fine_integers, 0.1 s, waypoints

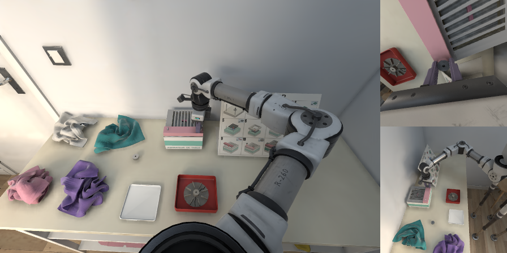R 779 -16 136, 0 0 -100, 99 -17 0, 27. Base. Head 2 46. Camera 250 3 682, 70 3 -72, 4 -100 0
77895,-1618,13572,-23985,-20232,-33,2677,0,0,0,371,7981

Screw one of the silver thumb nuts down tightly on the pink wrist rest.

77903,-1647,13538,-26113,-17348,91,1677,-24,27,-1,362,7970
